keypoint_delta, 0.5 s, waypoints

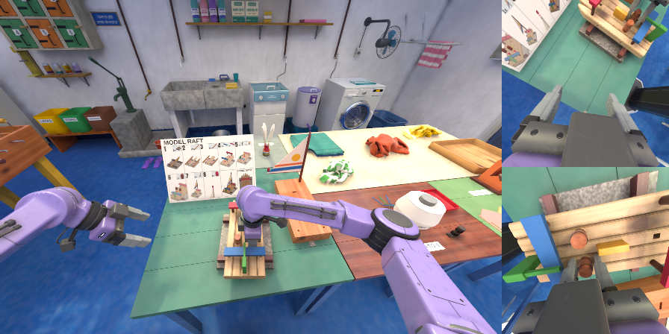R 6 567 291, 0 100 0, -1 0 100, 33. L -326 470 274, 48 84 25, 46 0 -89, 84. Base. Head -2 39. Camera 654, 0 64 77, 100 0 0

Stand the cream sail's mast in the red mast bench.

R500410499500500505500500496 L500500500 B500500500
